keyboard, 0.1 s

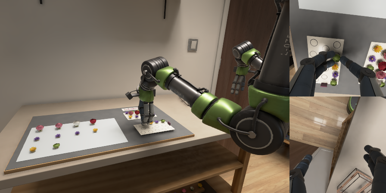R 557 214 953, 0 100 -1, -70 0 -71, 123, tips 0 -71 145, 12 70 146, -12 70 146. L 11 292 656, 0 100 0, -39 0 92, 10, tips 0 13 146, 12 -15 147, -12 -13 146. Base. Camera 337, 1 28 96, 100 -4 0

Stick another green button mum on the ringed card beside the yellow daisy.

L> x10
